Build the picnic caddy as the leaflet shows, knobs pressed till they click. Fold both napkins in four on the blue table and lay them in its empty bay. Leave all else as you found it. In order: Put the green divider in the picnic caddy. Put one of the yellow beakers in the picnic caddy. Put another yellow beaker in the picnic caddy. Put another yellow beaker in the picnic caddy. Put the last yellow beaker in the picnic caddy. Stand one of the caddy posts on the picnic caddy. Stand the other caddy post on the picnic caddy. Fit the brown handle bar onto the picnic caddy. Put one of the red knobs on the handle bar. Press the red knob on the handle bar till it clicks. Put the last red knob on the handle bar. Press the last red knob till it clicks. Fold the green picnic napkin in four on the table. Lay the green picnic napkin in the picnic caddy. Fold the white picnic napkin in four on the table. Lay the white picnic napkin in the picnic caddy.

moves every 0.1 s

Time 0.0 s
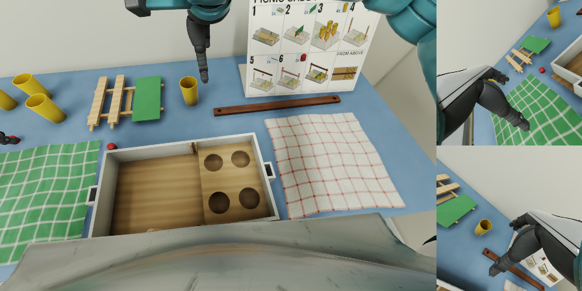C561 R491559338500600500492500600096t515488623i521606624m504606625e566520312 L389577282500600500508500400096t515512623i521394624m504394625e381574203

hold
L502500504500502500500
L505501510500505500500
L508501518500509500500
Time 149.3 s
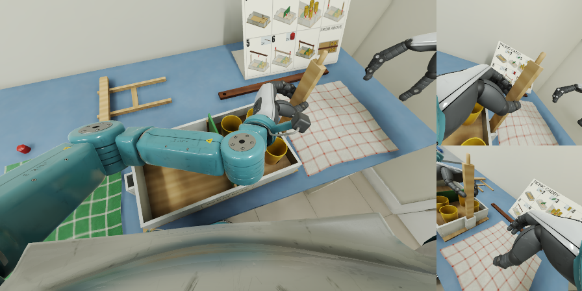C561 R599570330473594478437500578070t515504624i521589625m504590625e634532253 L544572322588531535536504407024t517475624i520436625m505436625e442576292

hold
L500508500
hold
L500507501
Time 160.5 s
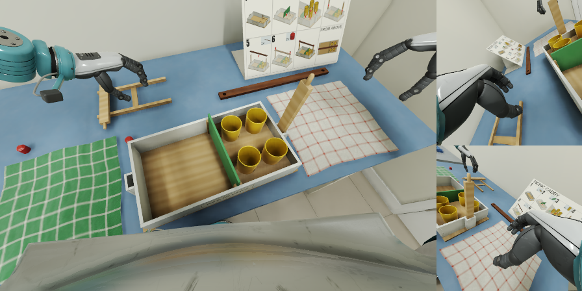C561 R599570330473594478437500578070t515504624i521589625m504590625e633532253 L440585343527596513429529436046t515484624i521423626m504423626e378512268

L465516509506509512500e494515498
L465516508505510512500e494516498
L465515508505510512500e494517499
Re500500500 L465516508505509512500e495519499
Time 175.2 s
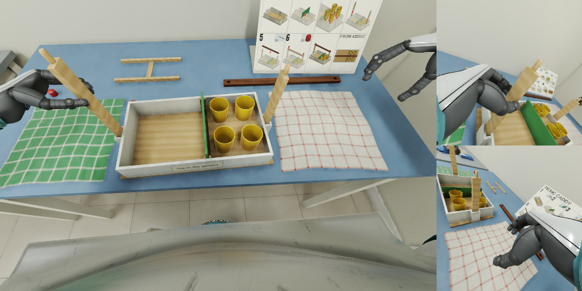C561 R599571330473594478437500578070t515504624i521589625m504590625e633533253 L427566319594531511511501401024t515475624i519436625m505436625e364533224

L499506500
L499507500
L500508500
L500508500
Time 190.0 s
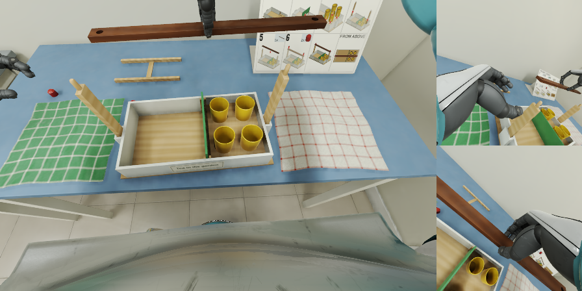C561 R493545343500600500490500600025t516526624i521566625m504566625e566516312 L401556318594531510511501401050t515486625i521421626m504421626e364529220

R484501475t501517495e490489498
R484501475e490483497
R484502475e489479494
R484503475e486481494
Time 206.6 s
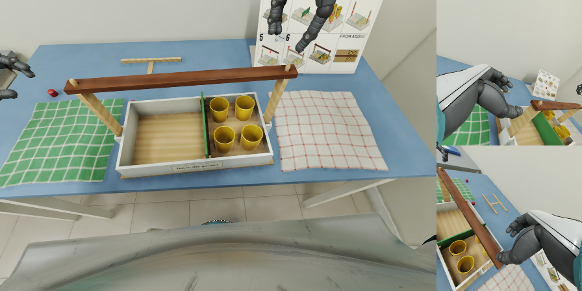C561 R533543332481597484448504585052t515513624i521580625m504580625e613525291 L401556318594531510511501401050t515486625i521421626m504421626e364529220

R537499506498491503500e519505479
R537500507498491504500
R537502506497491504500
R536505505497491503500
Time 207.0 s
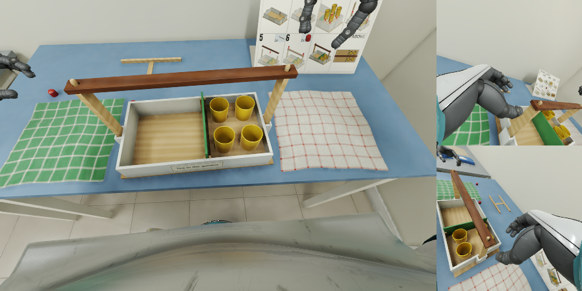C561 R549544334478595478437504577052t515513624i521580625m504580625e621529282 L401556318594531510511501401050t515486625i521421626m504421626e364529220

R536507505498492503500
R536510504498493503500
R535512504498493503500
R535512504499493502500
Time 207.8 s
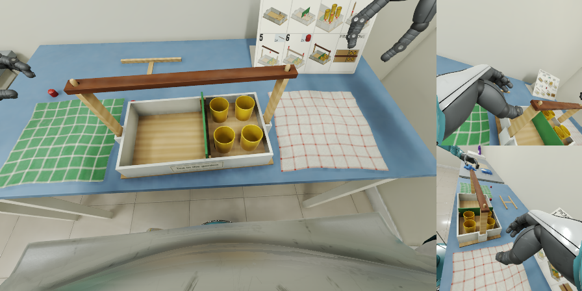C561 R579553337475591468422500563052t515513624i521580625m504580625e626534274 L401556318594531510511501401050t515486625i521421626m504421626e364529220

R526509503498495501500
R519507502499496501500
R512504501
R505501501500499500500
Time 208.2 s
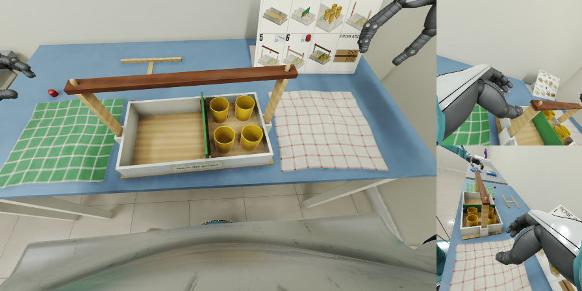C561 R587555338475591466419500559052t515513624i521580625m504580625e625535275 L401556318594531510511501401050t515486625i521421626m504421626e364529220

hold
R499500500
hold
hold
hold
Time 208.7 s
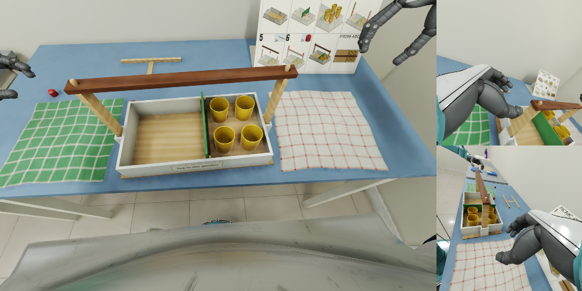C561 R587555338475591466419500559052t515513624i521580625m504580625e625535275 L401556318594531510511501401050t515486625i521421626m504421626e364529220

L500499502501500500500
L500499506504499501500
L500498510506498502500
L500497514508497503500
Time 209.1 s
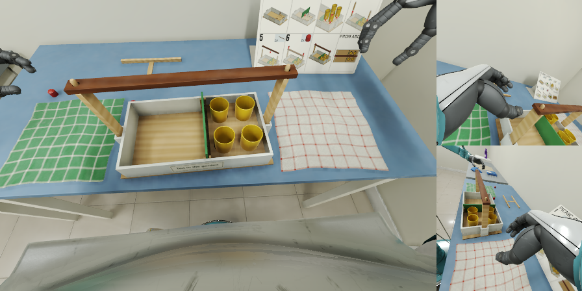C561 R587555338475591466419500559052t515513624i521580625m504580625e625535275 L401556322594532514512508401050t515486625i521421626m504421626e364530221

L499496518510496504500
L499496522512494505500
L499496525513493506500
L499497528513492508500
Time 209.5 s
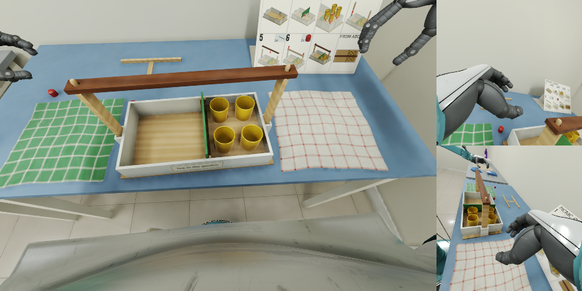C561 R587555338475591466419500559052t515513624i521580625m504580625e625535275 L401554332589536528519527406050t515486625i521421626m504421626e364532225

L498498531513491510500
L498498533513490511500
L497500534512489513500
L497503535510488514500
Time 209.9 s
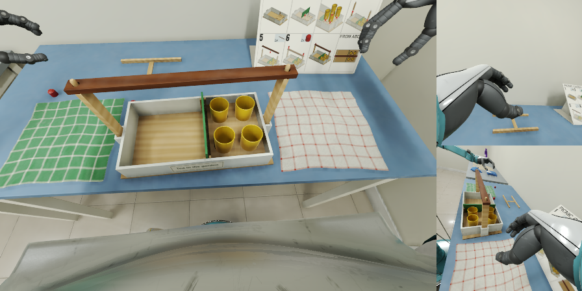C561 R587555338475591466419500559052t515513624i521580625m504580625e625535275 L399554348576544548526548416050t515486625i521421626m504421626e364536233

L498506535508488516500
L500509535505488518500e503508523
Re500497500 L501513533502488520500e503506525
L503516531499490522500e505505525
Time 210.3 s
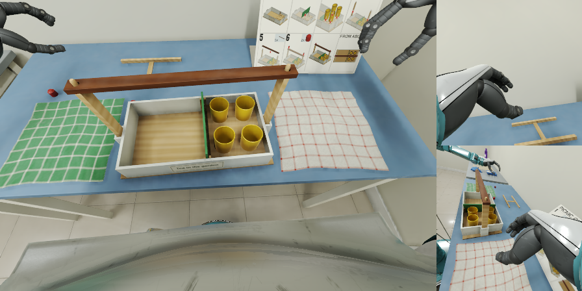C561 R587555338475591466419500559052t515513624i521580625m504580625e625535275 L398560363552559562525559423050t515486625i521421626m504421626e365539243

L506521527495493524500e507507527
L509522523493496525500e508506527
L513527517489500526500e509504526
L512528513487502525500e510504526
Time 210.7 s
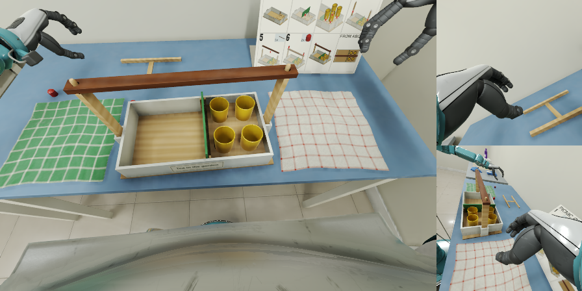C561 R587555338475591466419500559052t515513624i521580625m504580625e625534275 L402571372524580555506555417050t515486625i521421626m504421626e369542255

L509529508485504523500e510503523
L503530503484507521500e510503521
L501529499483509518500e510502519
L502528496483512515500e510501518
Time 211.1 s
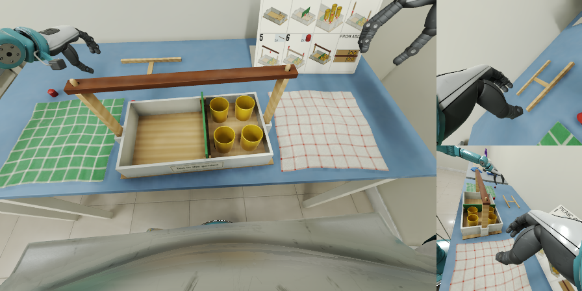C561 R587555338475591466419500559052t515513624i521580625m504580625e625534275 L403585372503595531484532407050t515486625i521421626m504421626e373543264

L506525494484515513500e510501517
L510521492485517511500
L513517490487519509500
L515513490488521506500
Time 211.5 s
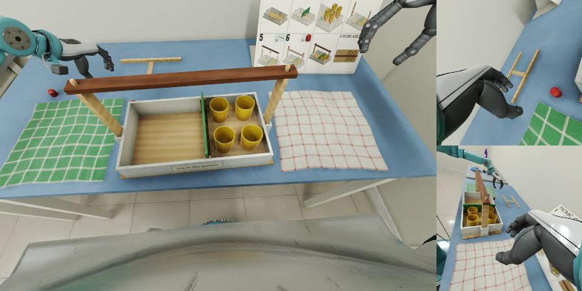C561 R587555338475591466419500559052t515513624i521580625m504580625e625534275 L407593367494599511456507411050t515486625i521421626m504421626e377543271

L515510490490521504500
L515507491492521502500
L514505491494520500500e508498511
L512502492495518499500e507496509
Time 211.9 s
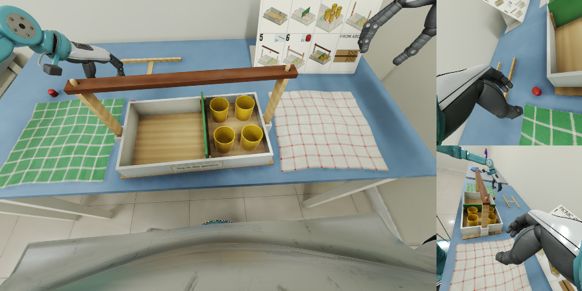C561 R587555338475591466419500559052t515513624i521580625m504580625e625534275 L413596363494600502431497428050t515486625i521421626m504421626e381544277

L510500494497515498500e506498508
L510500496498513497500e506500507
L508500497499512497500e505500506
L506499497500510498500e504500505
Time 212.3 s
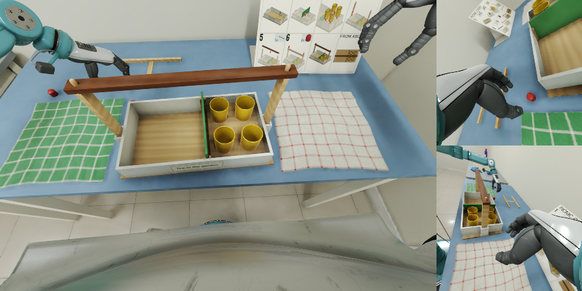C561 R587555338475591466419500559052t515513624i521580625m504580625e625534275 L417596361498600500418498443050t515486625i521421626m504421626e384543280

L505498498500507498500e503500503
L503498499500505498500e503500504
L502500499
hold
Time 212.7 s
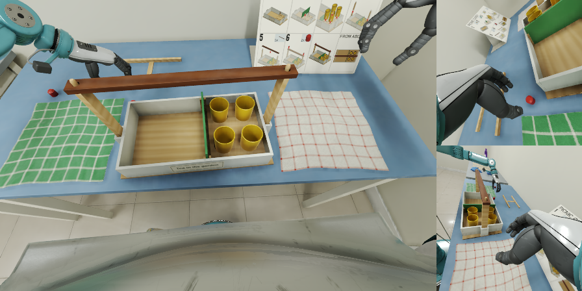C561 R587555338475591466419500559052t515513624i521580625m504580625e625534275 L419596360500600500414500448050t515486625i521421626m504421626e385543281

L500500500
hold
hold
L501505500t500496500i500504500m500504500
L503510499t500495499i500504499m501502499
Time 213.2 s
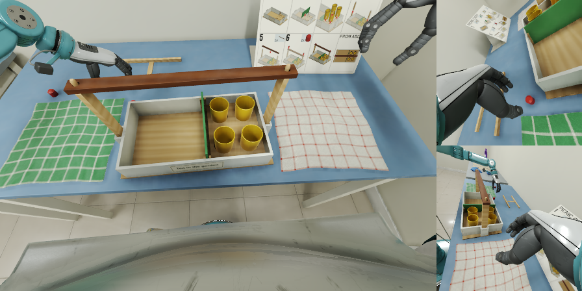C561 R587555338475591466419500559052t515513624i521580625m504580625e625534275 L419597360500600500415500448047t515485625i521423626m504423626e385544281

L505515498t501484497i499511498m501506498
L505518498t500498500i500502500m500501500
L505520498t501490498i500507499m500505499
L506520498t499506501i500496501m500499501
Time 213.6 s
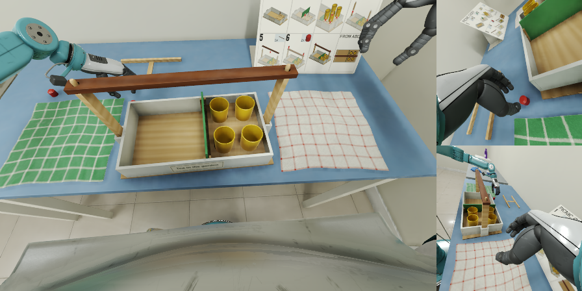C561 R587555338475591466419500559052t515513624i521580625m504580625e625534275 L421605359500600500415500448032t516475623i521430625m504427624e385547280

L505520499
L503520499
L502519499
L501517500i500499500
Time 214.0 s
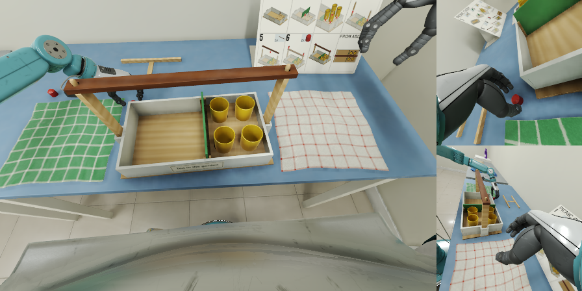C561 R587555338475591466419500559052t515513624i521580625m504580625e625534275 L423613359500600500415500448041t515481624i521425626m504425625e387551281

L500513500
L500509500
L500505500
hold
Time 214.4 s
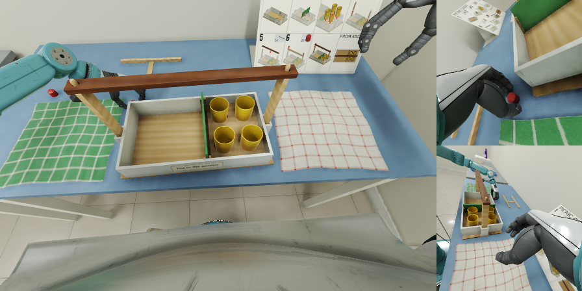C561 R587555338475591466419500559052t515513624i521580625m504580625e625534275 L423617359500600500415500448042t515482624i521425626m504425625e388553281

hold
Lt500497500i500503500m500503500
Lt500495500i500506500m500505500
hold
Lt500496500i500506500m500505500
Lt500496500i500506500m500505500
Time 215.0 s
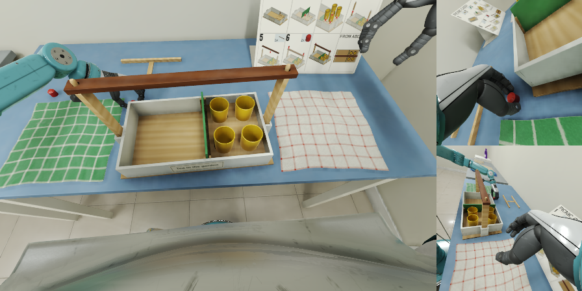C561 R587555338475591466419500559052t515513624i521580625m504580625e625534275 L423617359500600500415500448032t515477624i521431626m504430625e388553281

Li500506500m500505500
Lt500496500i500506500m500505500
Lt500496500i500506500m500505500
Lt500496500i500506500m500505500
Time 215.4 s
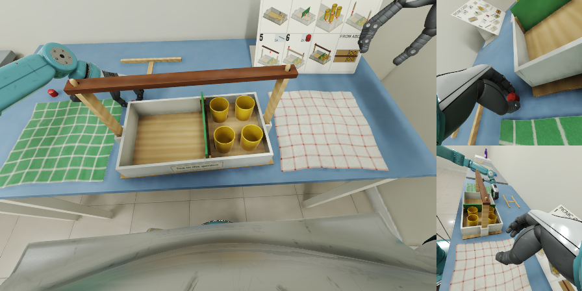C561 R587555338475591466419500559052t515513624i521580625m504580625e625534275 L423617359500600500415500448021t515473624i521438626m504436625e388553281

Lt500501500i500502500m500505500
Lt500501500m500505500
Lt501494499i500505498m500501499
Lt501488498i500508498m500501499
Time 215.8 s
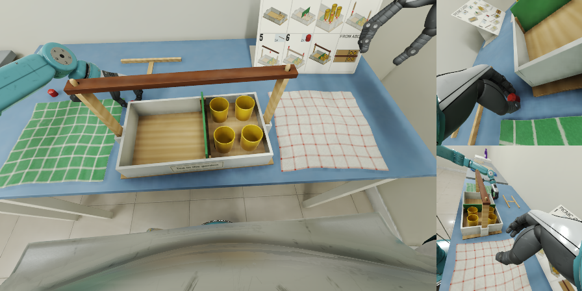C561 R587555338475591466419500559052t515513624i521580625m504580625e625534275 L423617359500600500415500448019t515474625i521440626m504440626e388553281

Lt501489498i500506498m500499499
Lm500501499
Lt501490498i499507498m500502499
Lm500503499
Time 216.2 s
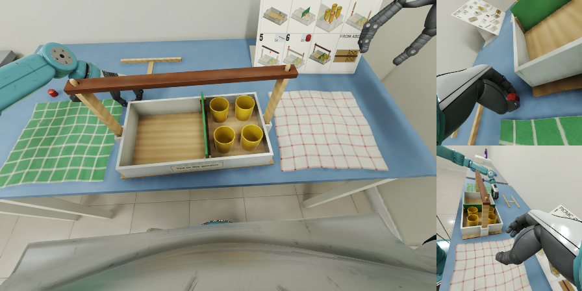C561 R587555338475591466419500559052t515513624i521580625m504580625e625534275 L423617359500600500415500448018t515472625i521440626m504438625e388553281

hold
hold
hold
hold
L500499500
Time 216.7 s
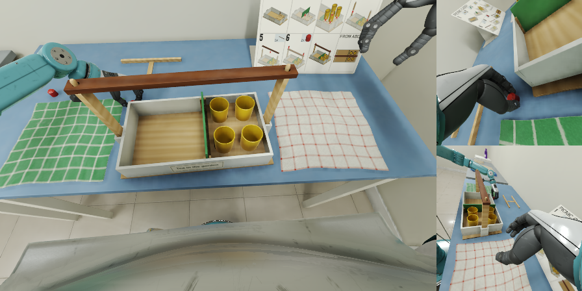C561 R587555338475591466419500559052t515513624i521580625m504580625e625534275 L423617359500600500415500448017t515472625i521441626m504439625e388553281

L499491501e498492502
L498480502
L498468502
L499461502
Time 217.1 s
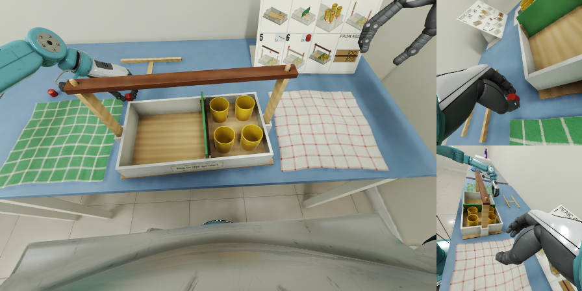C561 R587555338475591466419500559052t515513624i521580625m504580625e625534275 L422606359500600500415500448017t515472625i521440626m504439625e386549281

L500457502t501490497i500508497
L501457501t501489497
L503457500
L504457500m500504498e499479502
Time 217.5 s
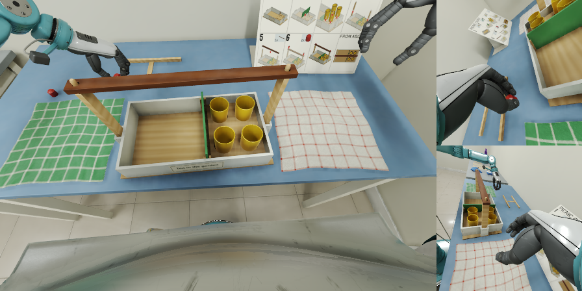C561 R587555338475591466419500559052t515513624i521580625m504580625e625534275 L423588360500600500415500448008t516466623i521447623m504439625e385541281

L504457500t500492498i499504499m500507498e500478503
L504458500t500495498i499503499m500503499e501479503
L505458500t499506502i500496502m500499501
L504466500t499503502i501499502m500502501
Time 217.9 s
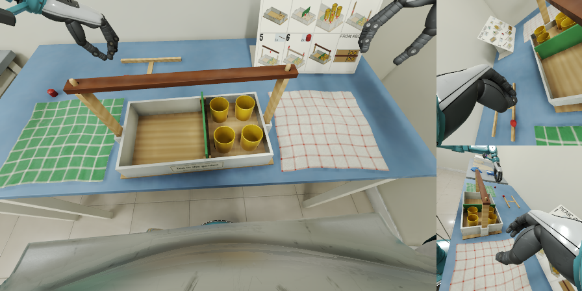C561 R587555338475591466419500559052t515513624i521580625m504580625e625534275 L425569360500600500415500448004t515463623i521447624m504442624e385532282

L502483500
Lt500498501i500503501
Lt500496500i500503500m500504500
L500500500t500496501m500504501
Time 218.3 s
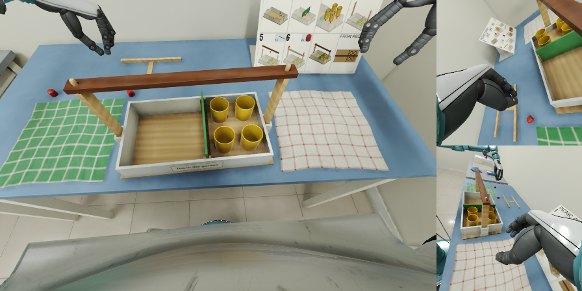C561 R587555338475591466419500559052t515513624i521580625m504580625e625534275 L425567360500600500415500448000t515462624i521449626m504446625e385531282

Lt500496501m500504501
Lt500496500
Li500502499m500502499
Lt501492497i499506498m500503498
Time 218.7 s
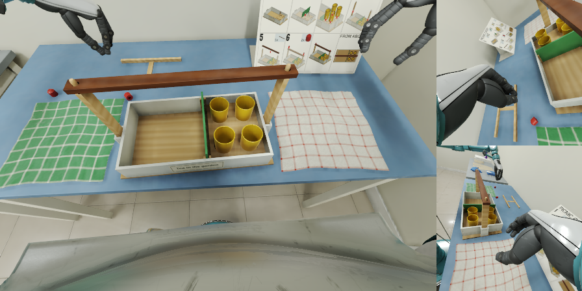C561 R587555338475591466419500559052t515513624i521580625m504580625e625534275 L425567360500600500415500448000t515460625i522449625m504450625e385531282

Lt501489496i499508497m500504498
Lt500496499i499503499m500501500
hold
Lt500504501i500493502m500501499
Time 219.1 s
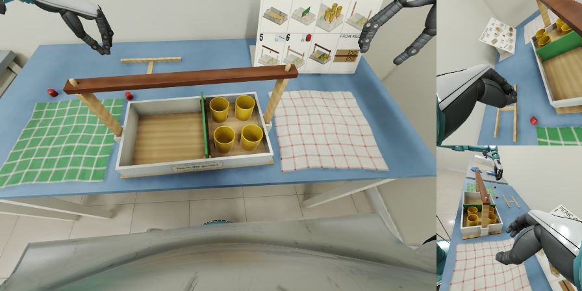C561 R587555338475591466419500559052t515513624i521580625m504580625e625534275 L425567360500600500415500448000t514459624i521449625m504451625e385531282

Lt501519503i500475504m501510483
Lt499532503i497460502m502511463
Lt501539500i495456497m502504455
Lt501536496i496471496m501497470
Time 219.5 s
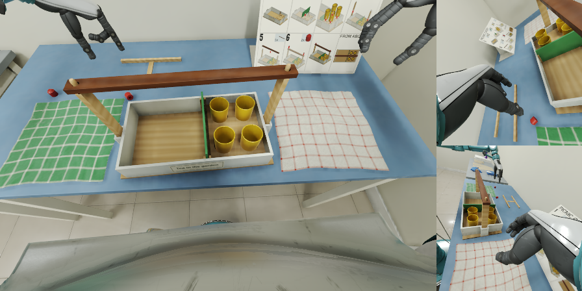C561 R587555338475591466419500559052t515513624i521580625m504580625e625534275 L425567360500600500415500448044t515492627i518407627m506461583e385531282

Lt501526495i497482495
Lm500498496
Lm500498497
hold
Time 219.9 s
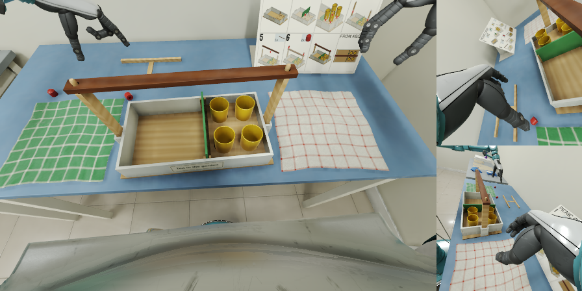C561 R587555338475591466419500559052t515513624i521580625m504580625e625534275 L425567360500600500415500448071t515512623i516395624m506457575e385531282

Li499499500
Lm500500499 B500501498
B502508488
B506519472
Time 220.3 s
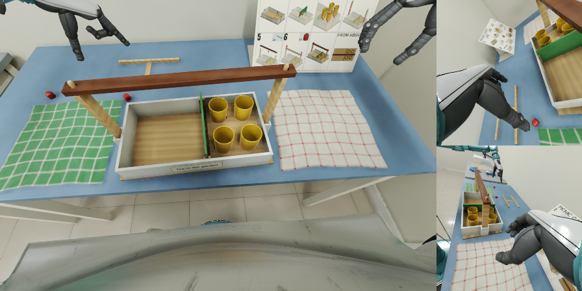C561 R586555338475591466419500559052t515513624i521580625m504580625e625534277 L425567360500600500415500448072t515513623i515394624m506457574e385531281

B511530455
B513538444
B514541440
B514538443
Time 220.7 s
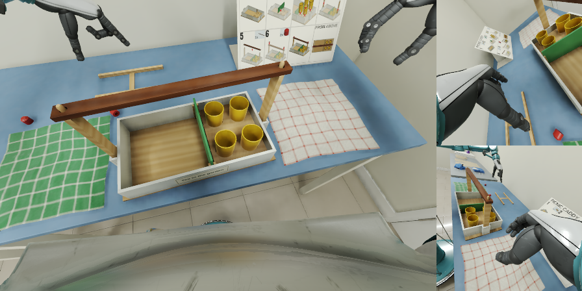C561 R587555338475591466419500559052t515513624i521580625m504580625e626534278 L425567360500600500415500448072t515513623i515394624m506457574e386531279

B511532452
B507522466
B503510484
hold
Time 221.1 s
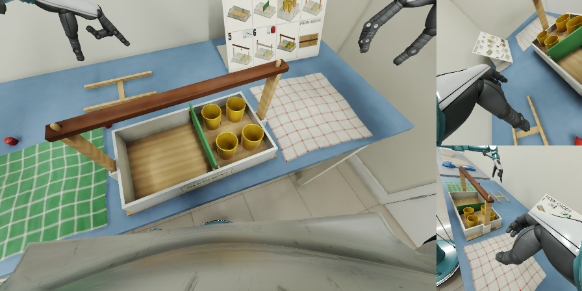C561 R587555338475591466419500559052t515513624i521580625m504580625e626534275 L425567360500600500415500448072t515513623i515394624m506457574e386531282

hold
hold
hold
hold
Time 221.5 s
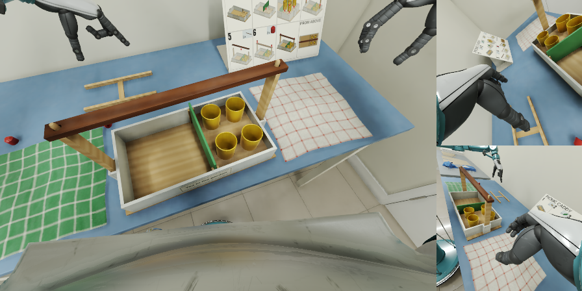C561 R587555338475591466419500559052t515513624i521580625m504580625e625534275 L425567360500600500415500448072t515513623i515394624m506457574e385531282

hold
L497503498499499499500t500493502i500502501
L494506496497497497500t500488502i500507502
L490509494495495495500t500484501i500511501
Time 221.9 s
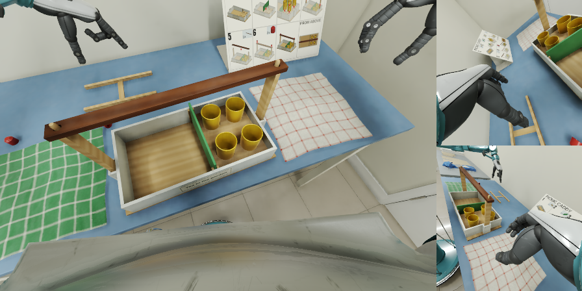C561 R587555338475591466419500559052t515513624i521580625m504580625e625534275 L423569358503600497416501445062t515504625i515399625m506457574e385531281

L488511493494494494500t500488500i500512501
L487513492494494494500t500490500i500512500
L488513492494494494500t500489500i500512500
L487513492493494494500t500486500i500512500
